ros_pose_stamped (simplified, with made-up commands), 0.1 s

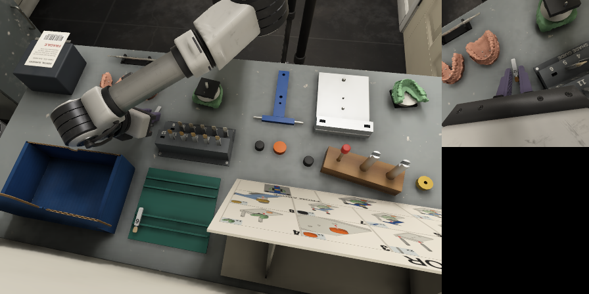R 649 -322 18, -53 27 -80, 45 89 0, 15. Base. Camera 1018 -112 609, -42 -7 -90, 2 100 -9
pose: {position: {x: 0.6488, y: -0.3216, z: 0.0183}, orientation: {x: -0.221, y: -0.923, z: -0.075, w: 0.307}}
gripper: {position: 0.0151}
base: {forward: 0.0000, left: 0.0000, turn_left: 0.000}

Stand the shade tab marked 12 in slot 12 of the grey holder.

pose: {position: {x: 0.6485, y: -0.3223, z: 0.0168}, orientation: {x: -0.221, y: -0.923, z: -0.075, w: 0.306}}
gripper: {position: 0.0001}
